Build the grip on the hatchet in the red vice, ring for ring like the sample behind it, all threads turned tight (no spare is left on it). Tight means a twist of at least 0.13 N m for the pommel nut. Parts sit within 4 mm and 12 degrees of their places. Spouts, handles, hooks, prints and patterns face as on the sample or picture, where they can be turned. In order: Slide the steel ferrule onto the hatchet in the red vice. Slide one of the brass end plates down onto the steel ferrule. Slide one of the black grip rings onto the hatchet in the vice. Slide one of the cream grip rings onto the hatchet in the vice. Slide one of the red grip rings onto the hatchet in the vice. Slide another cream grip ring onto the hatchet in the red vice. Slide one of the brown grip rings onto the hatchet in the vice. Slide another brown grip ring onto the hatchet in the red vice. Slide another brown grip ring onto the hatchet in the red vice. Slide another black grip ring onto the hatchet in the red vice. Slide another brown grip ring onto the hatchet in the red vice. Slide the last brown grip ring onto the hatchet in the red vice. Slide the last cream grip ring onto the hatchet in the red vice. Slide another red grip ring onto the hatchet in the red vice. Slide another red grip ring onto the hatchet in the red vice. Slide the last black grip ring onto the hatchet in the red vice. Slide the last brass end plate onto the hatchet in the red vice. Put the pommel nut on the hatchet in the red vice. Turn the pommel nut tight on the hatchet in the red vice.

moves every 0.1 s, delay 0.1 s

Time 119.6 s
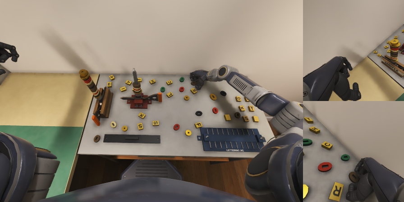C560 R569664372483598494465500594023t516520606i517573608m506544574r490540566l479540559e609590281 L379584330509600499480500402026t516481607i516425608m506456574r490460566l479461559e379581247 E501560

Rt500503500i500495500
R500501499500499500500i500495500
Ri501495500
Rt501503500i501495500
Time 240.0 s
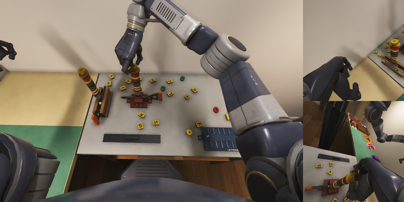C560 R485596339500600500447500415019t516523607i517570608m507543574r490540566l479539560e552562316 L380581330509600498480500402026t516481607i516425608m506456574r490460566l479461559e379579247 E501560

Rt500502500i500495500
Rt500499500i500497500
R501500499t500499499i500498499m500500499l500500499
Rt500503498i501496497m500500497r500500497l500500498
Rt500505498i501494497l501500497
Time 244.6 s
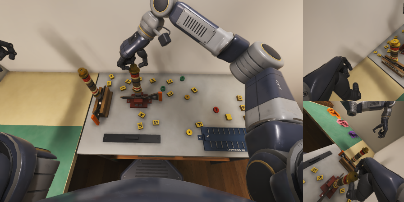C560 R485596340500600500406500467020t517522607i517571608m507543574r490540566l478540559e574565313 L380581330509600498480500402026t516481607i516425608m506456574r490460566l479461559e379579247 E501560

R500500498501452500500
R501498498501460501500
R501498498500471500500
R502499499500484500500
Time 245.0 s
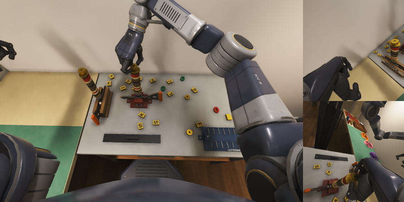C560 R485596339499600500445499417020t517522607i517571608m507543574r490540566l479539559e555560316 L380581330509600498480500402026t516481607i516425608m506456574r490460566l479461559e379579247 E501560

hold
hold
R501500499
Rt500504500i500496500
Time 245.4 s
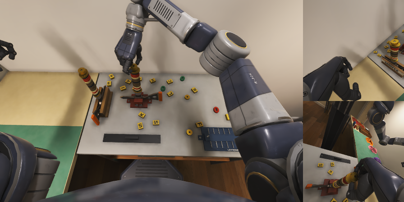C560 R485596339499600499453499412020t517522607i517571608m507543574r490540566l479539559e550559316 L380581330509600498480500402026t516481607i516425608m506456574r490460566l479461559e379579247 E501560

Rt500505500i500495500
Ri501495500
Ri501495500
Rt500502500i500499500
Rt500499499i500498499
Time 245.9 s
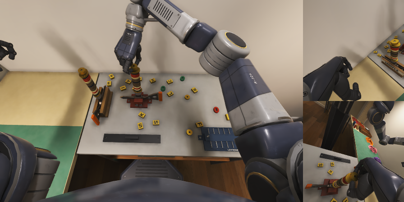C560 R485596339500600500453499412013t517527607i517567608m507543574r490540566l479539559e550559316 L380581330509600499480500402026t516481607i516425608m506456574r490460566l479461559e379579247 E501560

Rt501502498i501495497m500500497r500501498l500500498
Rt501505497i502492496r500500497
R501499499501501500500m500500497l501500497
R502499499501509500500t500507498i501491497m500500497r500500497
R502499499500521500500m500500497r500500497l501501498e523504501
R503499500500534500500m500500497r500500497l501500498
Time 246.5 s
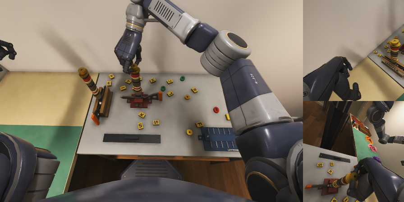C560 R485596339500600500448500415012t517527606i518565607m507543570r490540563l479539556e553560316 L380581330509600498480500402026t516481607i516425608m506456574r490460566l479461559e379579247 E501560

R503499500500545500500m500500497r500500497l500500498e548511495
R503499500500551501500
R503499500500552501500m500500497r500501497l500500498e546500490
R503499500500550501500
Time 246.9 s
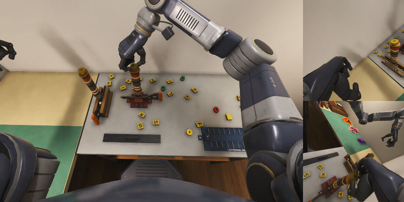C560 R485596340501600500408501462011t516528606i517565608m507544567r490540559l479540554e571563314 L380581330509600498480500402026t516481607i516425608m506456574r490460566l479461559e379579247 E501560

R503499499500548501500
R502499499500546500500m500501498r500501499l500501499
R502500499500544500500
R503500499501543500500
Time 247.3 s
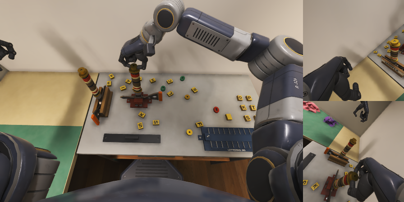C560 R486596340501600500405501533011t516529606i517565608m507544564r490541557l479540552e584558310 L380581330509600498480500402026t516481607i516425608m506456574r490460566l479461559e379579247 E501560

R502499498501543500500t502505498m500501499r499501499l500501499
R502499498500545500500
R502500498500548500500
R502500498500550500500r500502499e458484509
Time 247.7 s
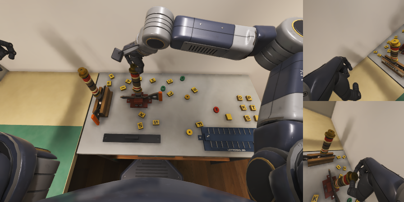C560 R486596339501600500445500584012t517528606i517565608m507545563r490542556l478541551e580548312 L380581330509600498480500402026t516481607i516425608m506456574r490460566l479461559e379579247 E501560

R501499498500551500500
R501499498501550500500
R501500498501541500500e460500503
R501500498500529500500e470492499
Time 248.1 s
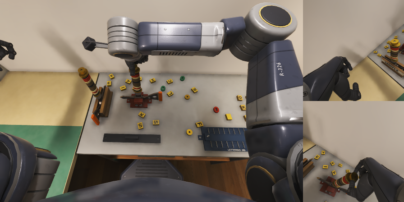C560 R486596339500600500518500598012t518528606i518565608m507545563r490543556l478541551e560544315 L380581330509600499480500402026t516481607i516425608m506456574r490460566l479461559e379579248 E501560

R501499498500515500500
R502499498500505500500
hold
hold
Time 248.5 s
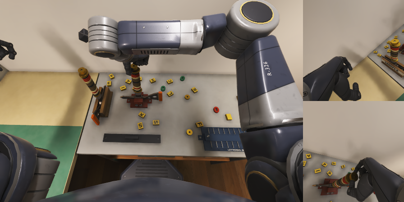C560 R486596339500600500544500590012t518528606i518565608m507545563r490543556l478541551e553542315 L380581330509600498480500402026t516481607i516425608m506456574r490460566l479461559e379579247 E501560

R501499499500498500500t500504498i501494497
R501499499500495500500t500501499i500498499
R501499499500488500500t500499500i500501500
R501499500500478500500t500497500i500502500
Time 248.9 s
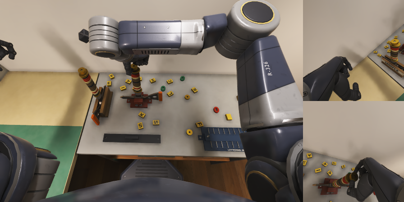C560 R486596339500600500541500591012t518528606i517565608m507545563r490543556l478541551e553542315 L380581330509600499480500402026t516481607i516425608m506456574r490460566l479461559e379579247 E501560

R502500500500466501500t500496500i500502500e534498498
R502500500500457501500t499496500i500503500
R502499500500452500500t499497500i500504500m500499505r500498504l500500503
R501499500500451500500t499498500m500498507l500499503e543513492
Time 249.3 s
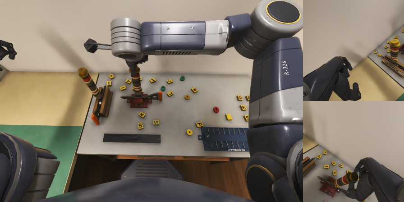C560 R486596339500600500494500600018t518524606i517568608m507545563r490543556l478541551e567542314 L380581330509600499480500402026t516481607i516425608m506456574r490460566l479461559e379579247 E501560

R500499500500452501500m500499508r500498507l501498506
R500499499500454501500m500500506r500499504e529515492
R500500500500456501500m500500505r500500504l500500503
R500499500500457501500r500500502l500500502e508521498 Le500500501
